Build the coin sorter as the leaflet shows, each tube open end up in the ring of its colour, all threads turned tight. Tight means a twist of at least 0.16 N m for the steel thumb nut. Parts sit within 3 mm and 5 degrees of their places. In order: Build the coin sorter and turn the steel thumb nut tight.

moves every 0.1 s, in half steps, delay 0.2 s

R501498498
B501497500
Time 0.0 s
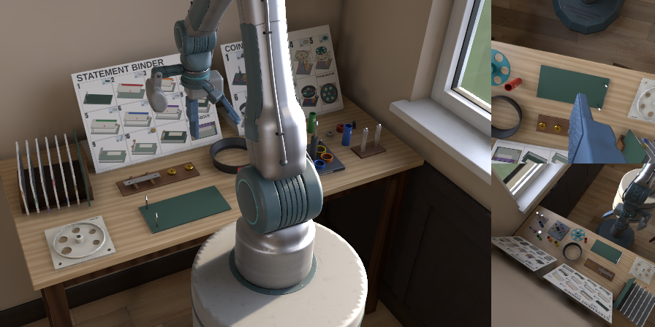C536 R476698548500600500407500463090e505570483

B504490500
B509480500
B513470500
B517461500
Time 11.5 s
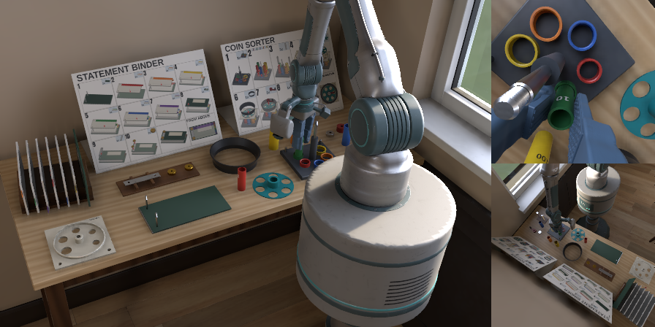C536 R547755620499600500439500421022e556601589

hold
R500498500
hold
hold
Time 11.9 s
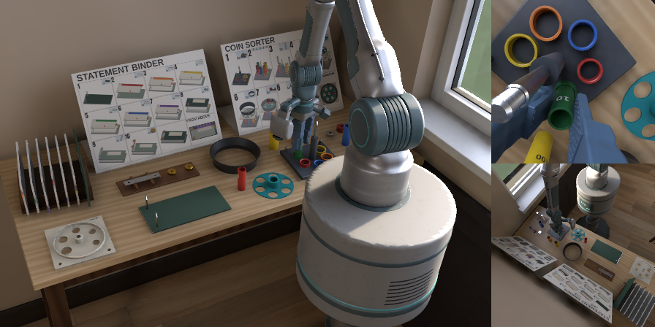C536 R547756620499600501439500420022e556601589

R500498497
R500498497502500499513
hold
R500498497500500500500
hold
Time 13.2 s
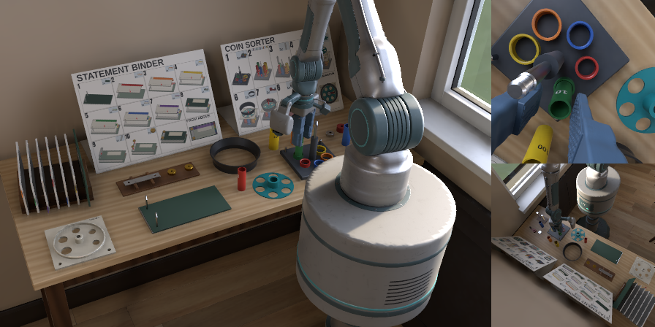C536 R546750619499600501439500421035e557597585

R416480435499520498500
R408496429499522498500
R409504427499524501500
R410508427499522501500
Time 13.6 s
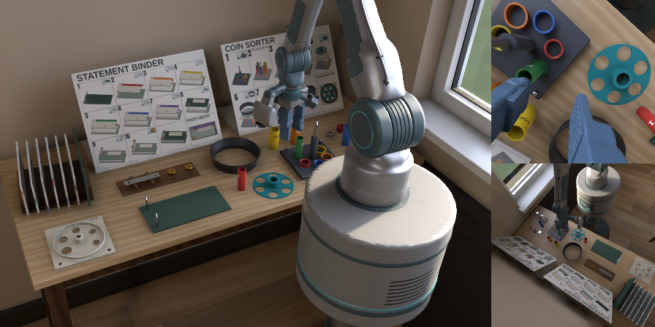C536 R536741611499600501432500426047e550589574

R413510429499522502500
R421512436499518502500
R433514446499516502500
R448514456499514502500
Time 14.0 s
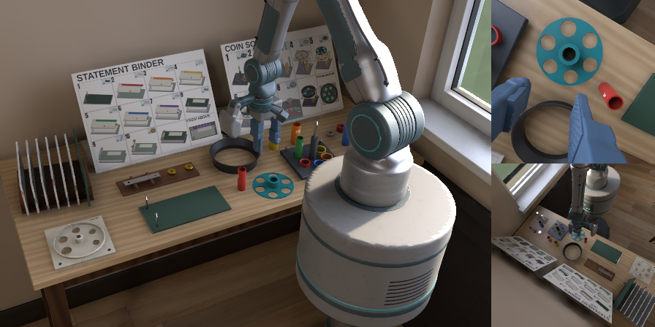C536 R514742594501600501420501441047e536589565

R461514468499510502500
R476514478499506502500
R487512487
hold
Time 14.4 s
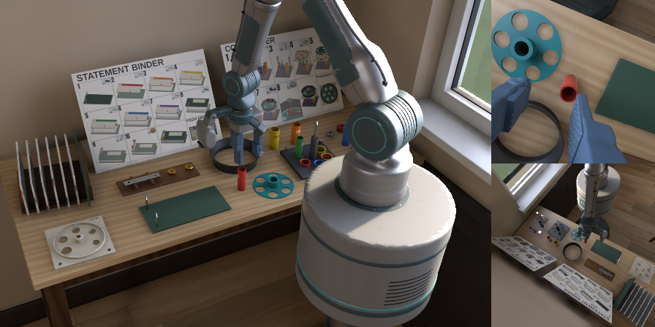C536 R502745585501600501414501449047e527592561

hold
hold
hold
hold
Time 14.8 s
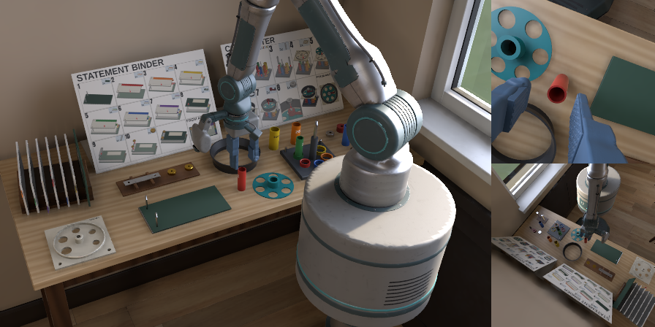C536 R499747583501600500413501450047e525593560

R503498499
R504498500
hold
hold
hold
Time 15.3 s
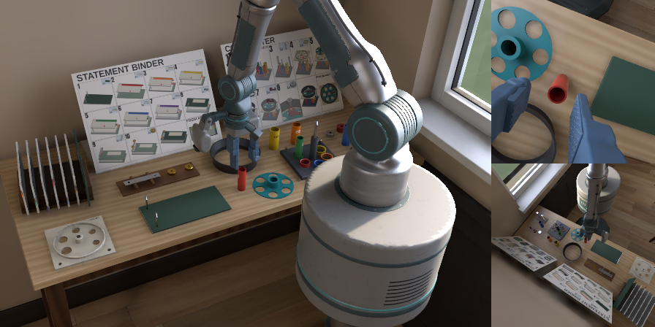C536 R500747583500600500413500450047e525593561

R504508500501502503500
R507518504
R507528504
R503534502
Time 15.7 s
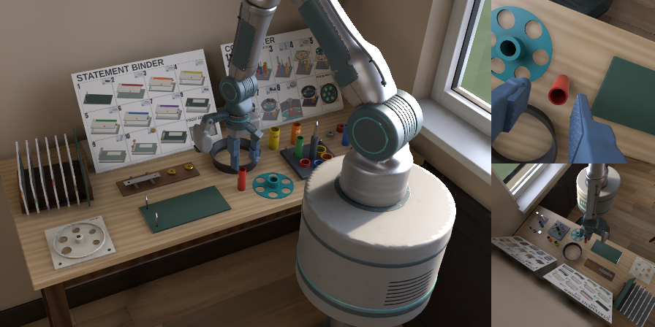C536 R500749583499600500413500451047e525594561

R503536499
R503534499
R504526500
R504518500500500500483
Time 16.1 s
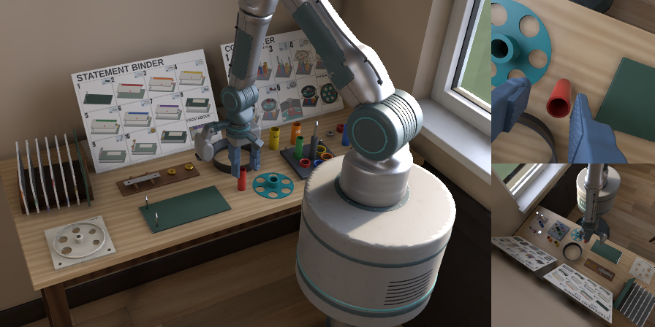C536 R501755584499600500413500451047e521600565

R506506501
R506500501
hold
hold
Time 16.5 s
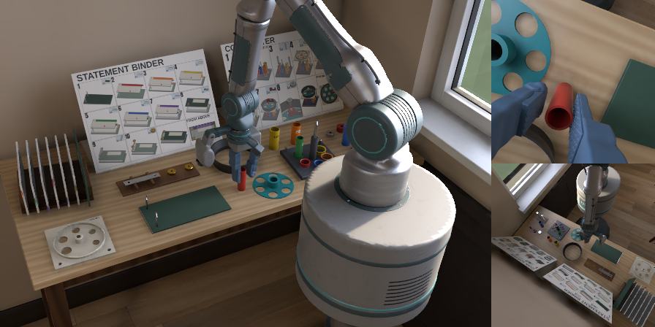C536 R501760585500600500413500451030e519603568

R503498499500500500488
hold
hold
hold
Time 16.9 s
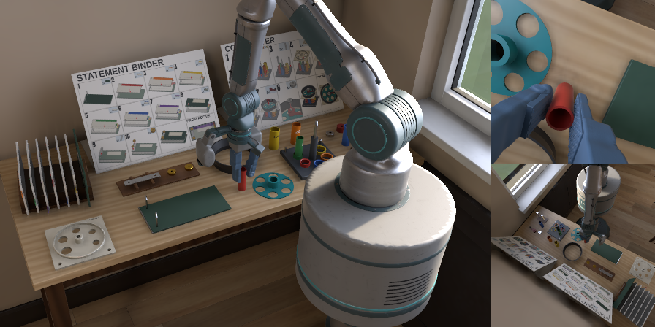C536 R502760585500600500413500451023e519603568

R503498499500500500492
hold
hold
R506476501502502501500
R517454507502506501500
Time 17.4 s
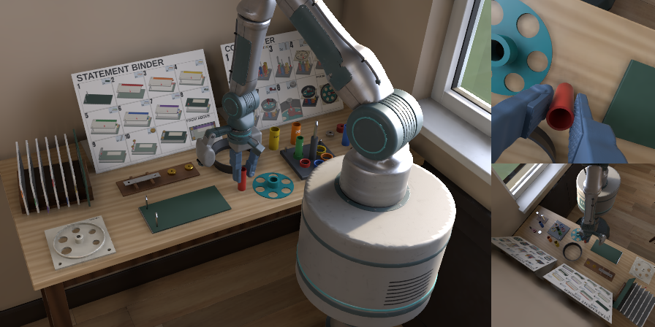C536 R502760585500600500413500451023e519603568

R546446524500518500500
R576452541498528499500
R596462554498536499500
R604470556500538500500
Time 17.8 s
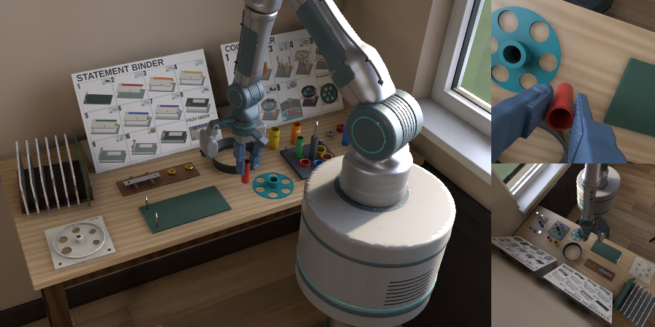C536 R506753587499600501410500456023e526597567

R607478559501540498500
R607484558500540498500
R598490554500536498500
R586498547502530498500
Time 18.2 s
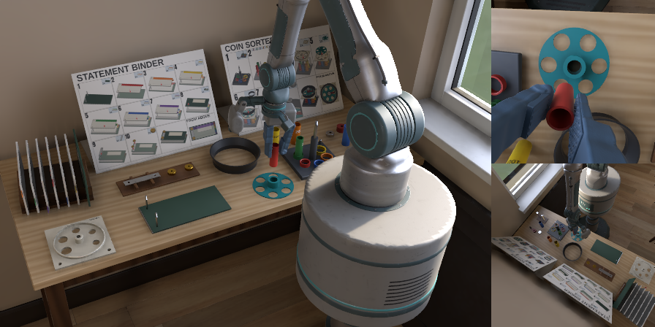C536 R524746598498600500402498479023e543591573

R569506538502524496500
R551514527500520498500
R531518516500512498500
R515518509
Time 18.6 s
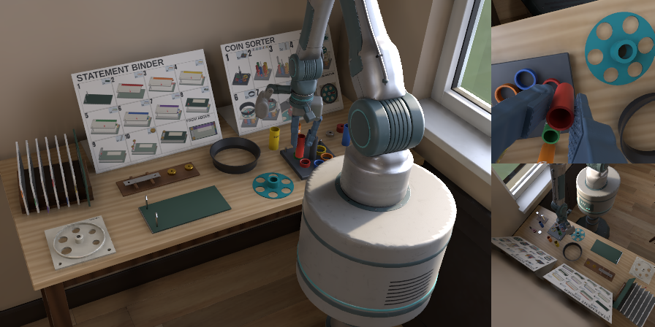C536 R544745609499600500400499505023e556591579

R504510502
R502502498
hold
hold
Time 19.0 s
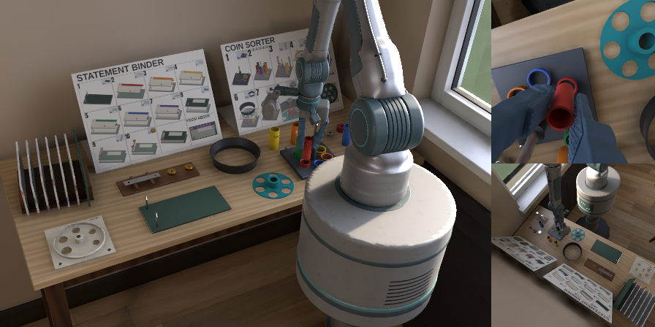C536 R550749612500600500401500512023e558594583

hold
R500498500500502500500
R498500500
R498504500
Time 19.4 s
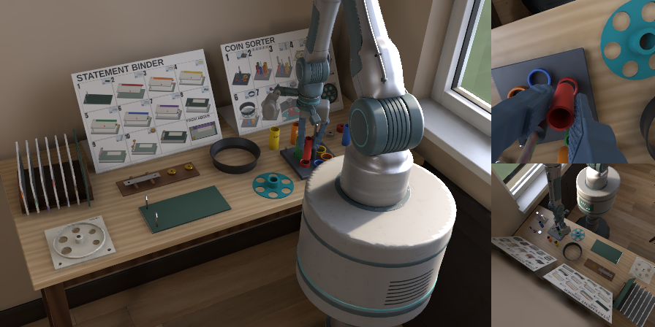C536 R551749612500600500401500512023e559594583

R498508500
R498510498
R500510498
R500506498
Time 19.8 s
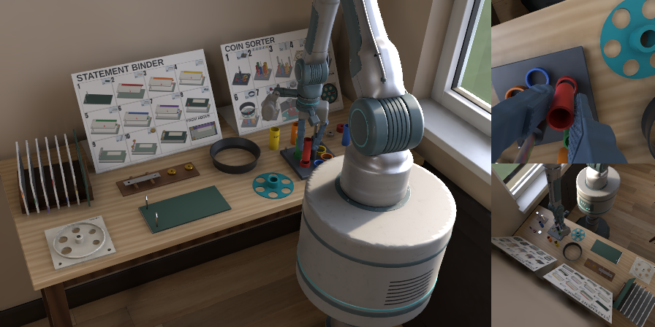C536 R550751613500600500401500513023e558596584

R502504498
R500506498
R500508498
R500508498
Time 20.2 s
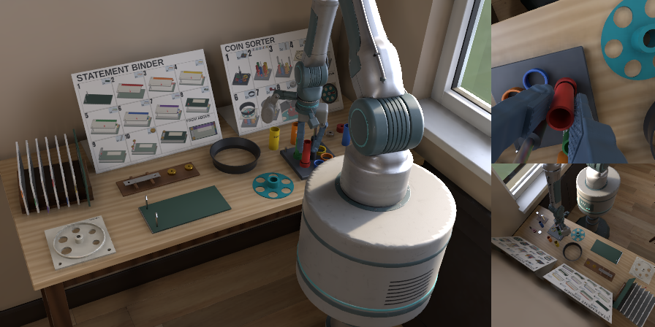C536 R550753613500600500401500513023e558597586

R502508498
R502508498
R500508498
R500506498
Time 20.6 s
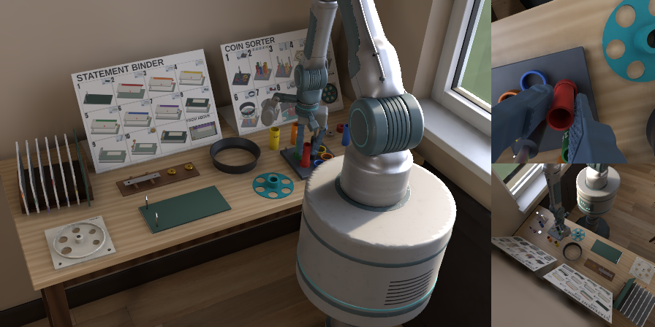C536 R550755613500600500401500513023e557599587

hold
hold
R500498498
hold
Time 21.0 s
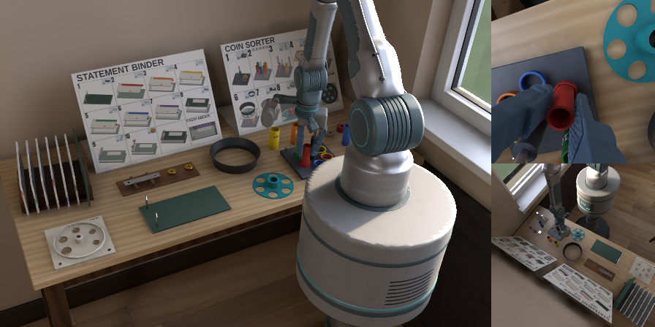C536 R550756612500600500401500513023e557600588

hold
hold
R502498498500500500512
hold
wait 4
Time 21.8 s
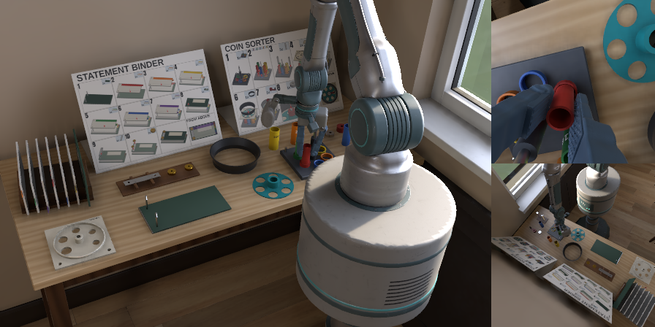C536 R550756613500600500401500513023e557600588

hold
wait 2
R496496499
R494490501
R496470500
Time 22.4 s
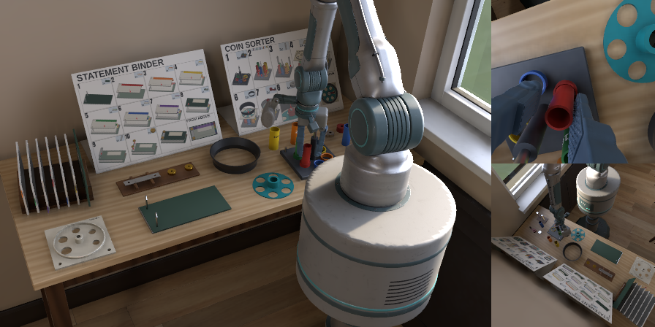C536 R550756612500600500401500513035e557600588

R500448500502500500513
R504422500
R508404503
R516396514
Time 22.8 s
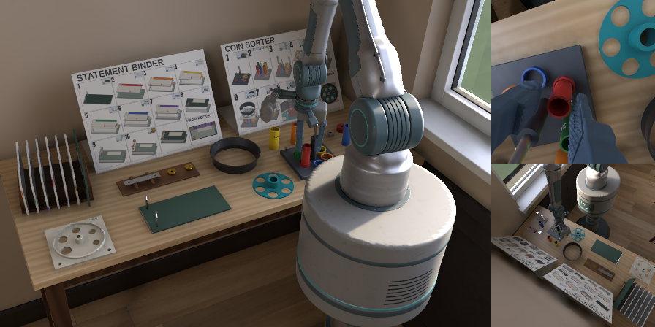C536 R549750613500600501401500513038e558595584

R530404529498498500500
R553434550498494500500
R570468566498492500500
R578504572500492500500
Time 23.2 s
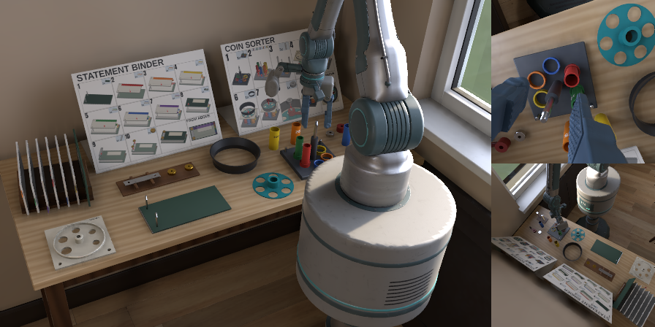C536 R552732615500600501401500512048e564582570

R579530571500494498500
R575546569500494498500
R570550566502492498500
R561550557502492498500
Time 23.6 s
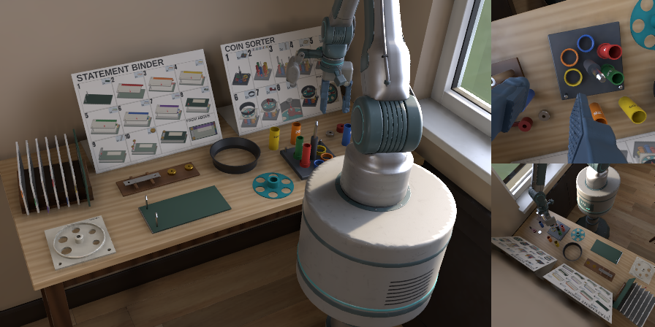C536 R569729631499600500400499507048e573586577

R550548546
R537544533502498498500
R524536522502498498500
R512528510502498500500
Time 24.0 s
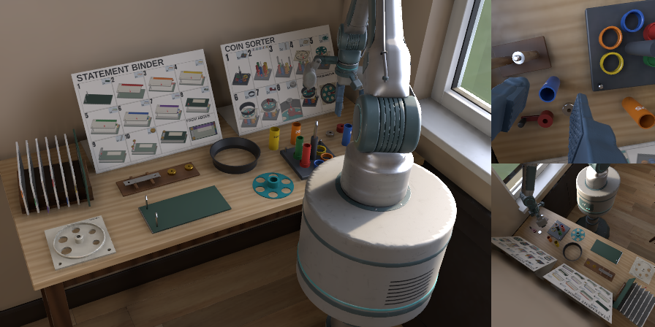C536 R582740644499600500400499502048e580597589

R506520502
hold
hold
hold
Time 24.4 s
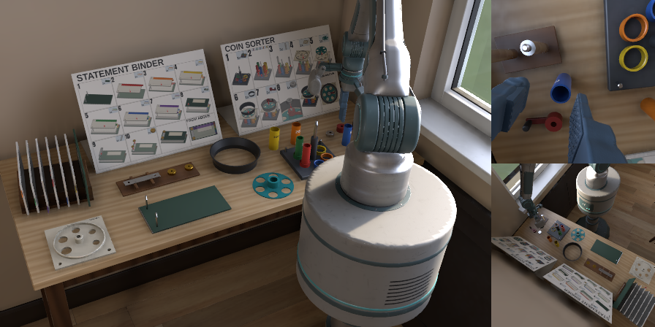C536 R586746647499600500400499501048e583603594

R498498498
hold
hold
R496498498
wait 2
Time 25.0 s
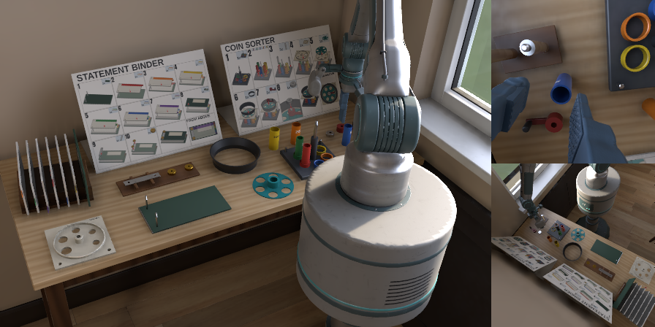C536 R586747647500600500400500501048e583603594

R498498496
R500506496
R500516496
R500528498
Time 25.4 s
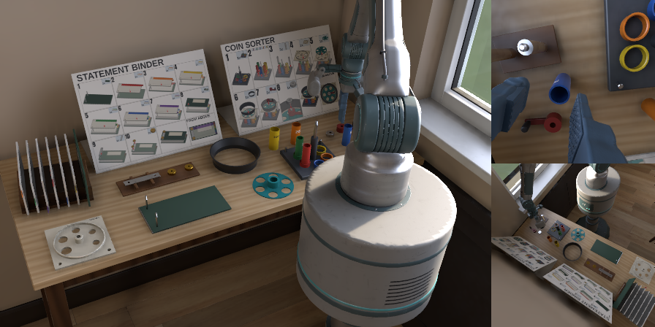C536 R585747647500600500400500501048e583603594

R500534498
R500536498
R500532498
R500526498
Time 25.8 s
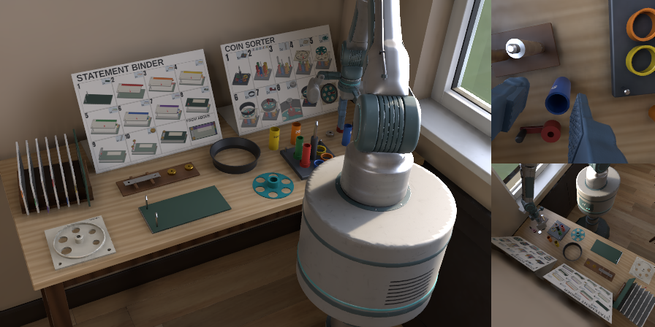C536 R586754647500600500400500501048e583607597

R502518498500500498483
R504508496
R504500498
hold
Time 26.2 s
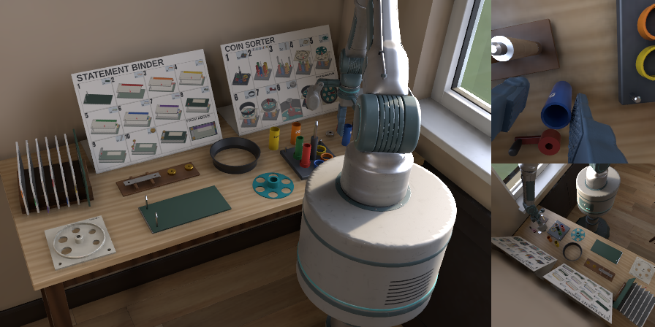C536 R586760647500600500400500501048e583612600

hold
R498496498502500500488
hold
R500498496500500500500
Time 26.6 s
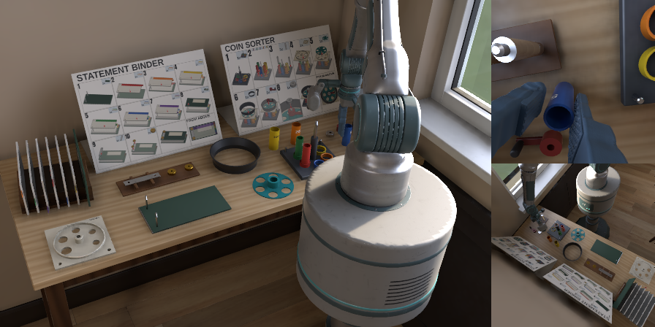C536 R587760647500600500400500501031e583612600

hold
R500498498500500500493
R498496498500500500504
hold
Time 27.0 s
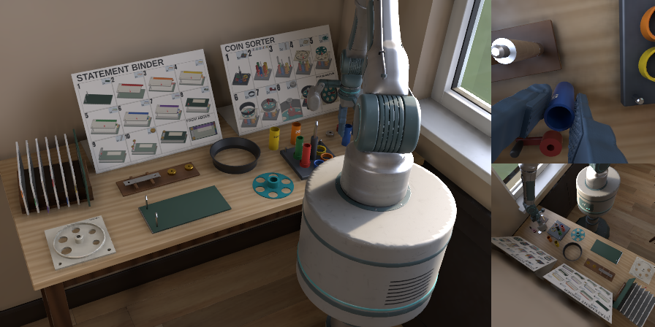C536 R587760647500600500400500501025e583612600

hold
R500498498
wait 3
R498476496500498500500
R494452490500496500500
R484432472500484500500
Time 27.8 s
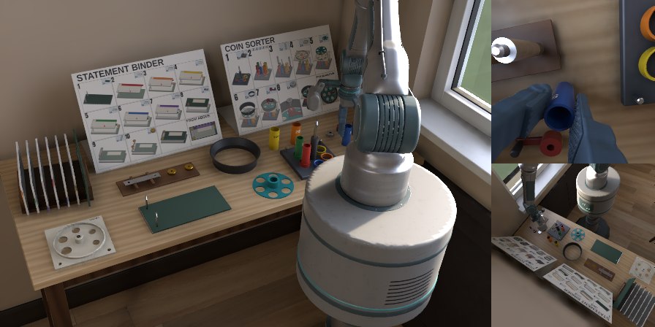C536 R587760647500600500400500501025e583612600

R472422456500472500500
R463418442500462500500
R457420433498454500500
R455424426498450500500
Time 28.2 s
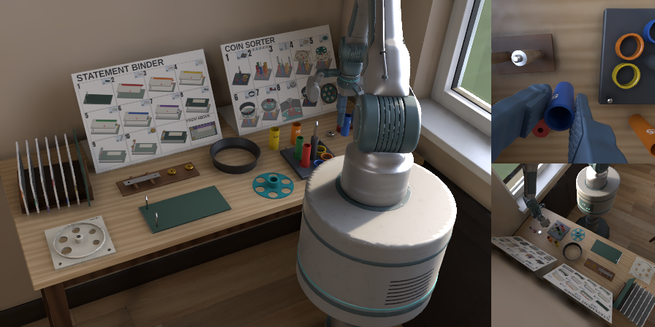C536 R583745641500600501401500486025e581601592

R453428424498450499500
R451438418497446501500
R447456415497442501500
R451504421497448501500
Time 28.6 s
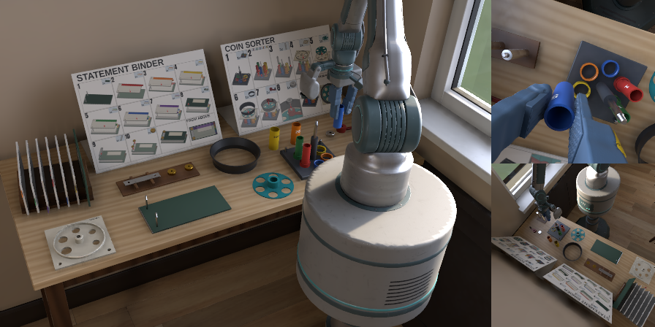C536 R573729625501600501413501450025e576585576

R459550433497458500500
R473576456499472501500
R485576476500486500500
R496566488500494500500
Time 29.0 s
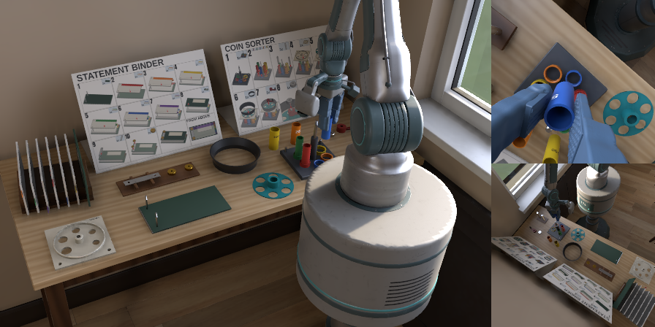C536 R563733610501600500436500423025e570581569

R498552491
R499536496
R500522497
R500510497
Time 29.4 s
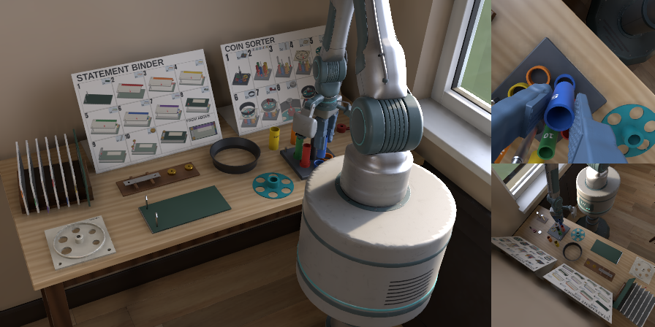C536 R562747608500600500439500421025e566590581

hold
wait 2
R500500500
R498504501501500502500
R497508502
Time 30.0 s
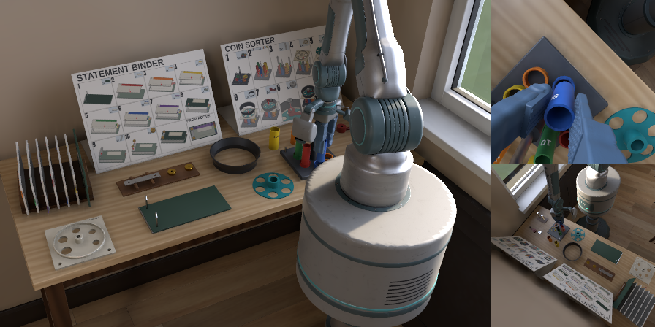C536 R562750608500600500439500421025e566593584

R498508501
R500508500
R499506498
R500506497
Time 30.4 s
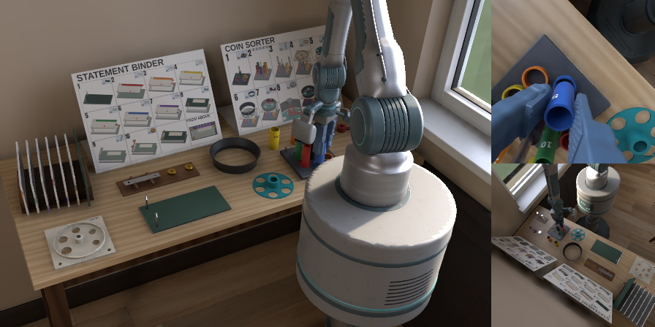C536 R562751608500600501439500421025e565595585

R500506497
R499506498
R500506500
R499510498
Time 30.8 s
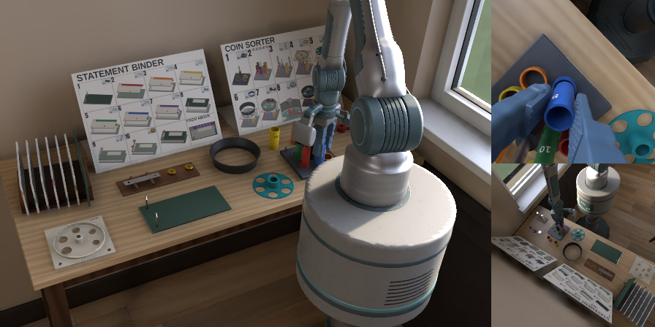C536 R562753608500600501439500421025e565596587

R499510498
R500508497
R500506497
hold
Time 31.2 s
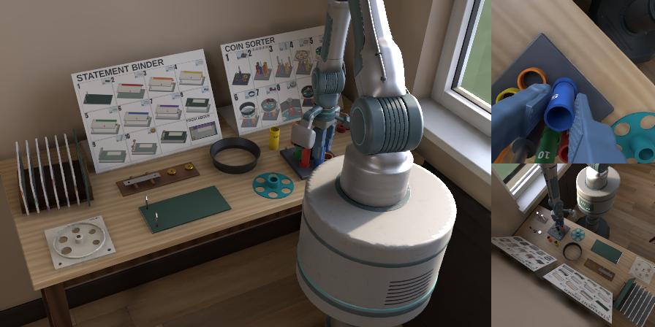C536 R562756608500600501439500421025e565598588

hold
R499498498
hold
hold
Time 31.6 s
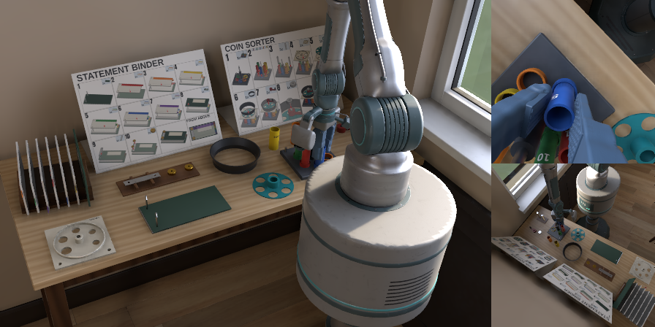C536 R562756608500600501439501421025e565598589

hold
R500498497500500500513
hold
hold
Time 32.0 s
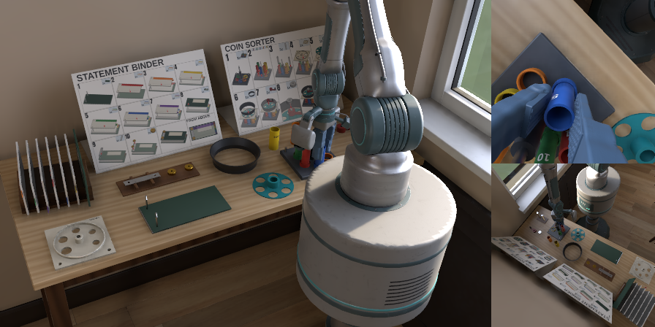C536 R562756608500600501439500421025e565598589

hold
hold
R498496497
R496492495
R498474494500498500500
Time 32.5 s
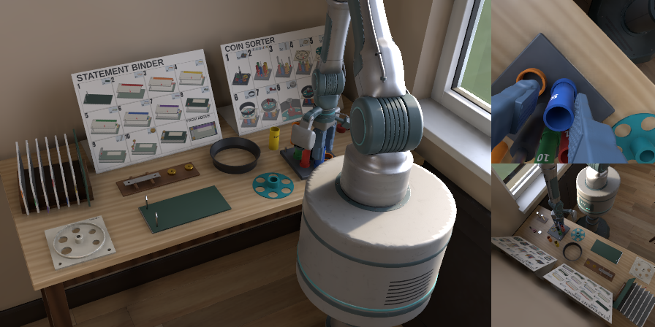C536 R562756608500600500439500421038e565599589

R499450496500498500514
R498420501
R496398508
R486392528500498500500
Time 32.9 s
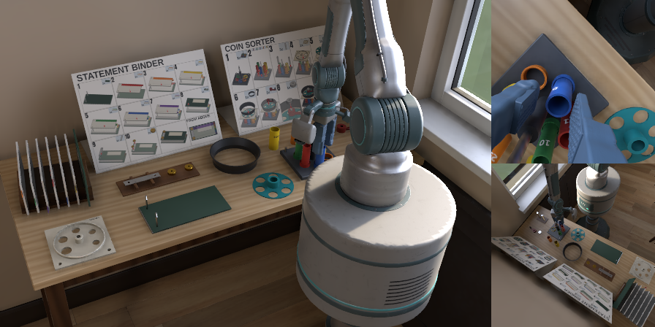C536 R561751608500600501440500420038e565594584

R476402551500496500500
R464430579500492500500
R454464600500490500500
R450504606499490498500
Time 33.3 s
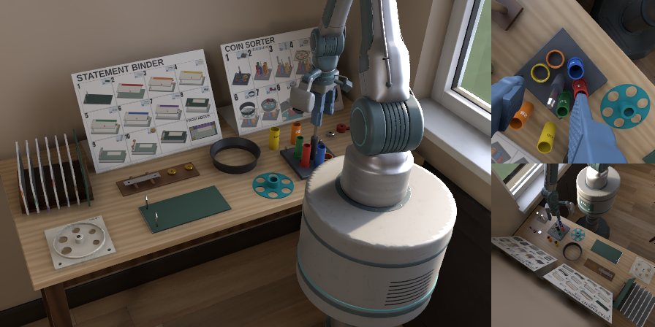C536 R557727616500600501442501419052e567581569

R453534599500490500500
R465560572501492502500
R481572545
R490568522503498501500
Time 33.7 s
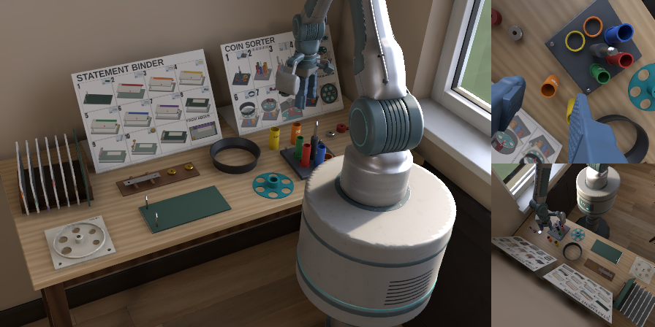C536 R547730638500600500448500415052e562589578

R494556510
R497542502
R500528500
R501512497
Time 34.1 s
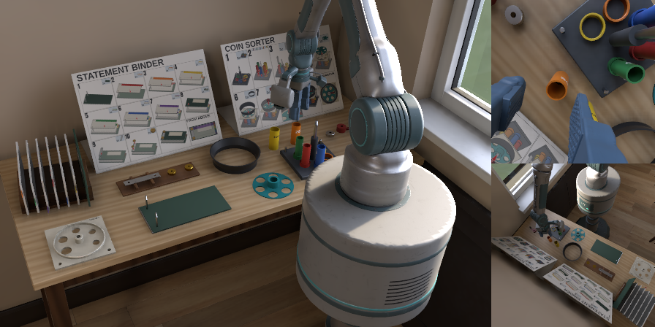C536 R545743642500600500449500414052e559600589

hold
hold
hold
hold
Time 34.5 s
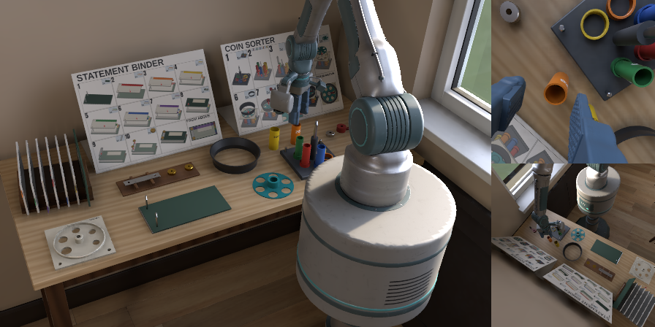C536 R545747643500600501449500414052e558603591

hold
R502498499
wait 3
R501506502
R502518503
R502530503
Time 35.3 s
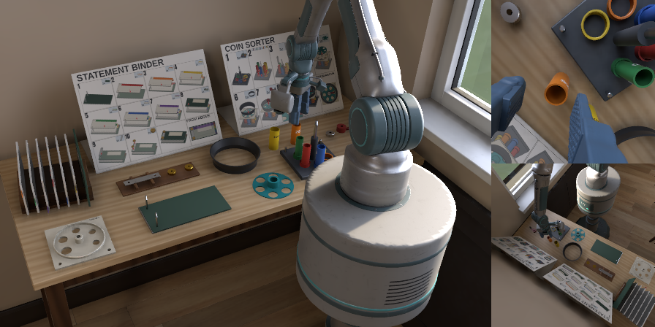C536 R546747643500600501449500414052e559603591

R501534502
R500536500
R499532498
R501526497
